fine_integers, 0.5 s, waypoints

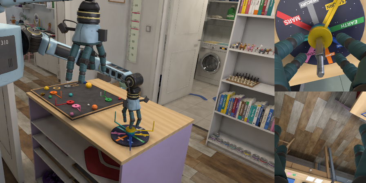R 563 -93 1219, 0 0 -100, 0 100 0, 112, tips 19 -66 131, 19 66 131, -19 66 131, -19 -66 131. L 585 310 862, 1 0 -100, 71 -70 0, 46, tips 19 31 131, 19 -31 131, -19 -31 131, -19 31 131. Base. Camera 869 -641 1400, -25 90 -35, 95 30 9
56299,-9281,121854,-9,-31388,29,11170,1858,-6584,13116,1857,6570,13121,-1857,6570,13121,-1857,-6569,13122,58535,31011,86191,-28996,-12090,-202,4575,1901,3101,13112,1857,-3094,13134,-1857,-3075,13128,-1857,3127,13142,0,0,0

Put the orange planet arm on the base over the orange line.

56259,-9297,121874,-10,-31396,29,11170,1858,-6583,13117,1857,6567,13123,-1857,6567,13123,-1857,-6567,13123,58533,30990,94265,-28987,-12093,-142,4558,1898,3118,13067,1857,-3082,13142,-1857,-3062,13137,-1857,3115,13151,-3,2,3
